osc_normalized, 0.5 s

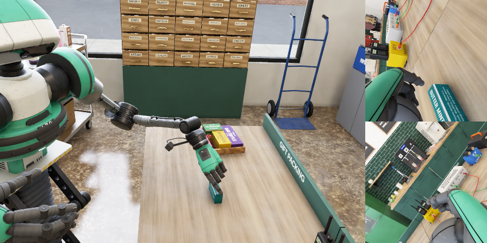R 417 -301 409, 35 93 -10, 93 -36 -10, 96, tips 15 -12 123, 21 106 124, 4 106 125, -13 107 122, -28 104 102. L 574 268 65, 42 26 -87, -53 85 0, 68, tips 15 10 124, 15 -103 125, 6 -43 74, -10 -40 66, -21 -39 60. Base. Camera 759 -604 769, -31 83 -47, 93 37 5

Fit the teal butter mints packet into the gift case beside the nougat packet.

[0.000, 0.000, 0.000, 0.000, 0.000, 0.000, -1.00, 0.000, 0.000, 0.000, 0.000, 0.000, 0.000, 0.000, 0.000, 0.000, 0.000, 0.000, 0.000, 0.000, 0.000, 0.000, 0.001, -0.003, -0.106, 0.000, 0.000, 0.000, -0.40, 0.000, 0.000, 0.000, 0.000, 0.000, 0.000, 0.000, 0.000, 0.000, 0.000, 0.000, 0.000, 0.000, 0.000, 0.000, 0.000, 0.000, 0.000]
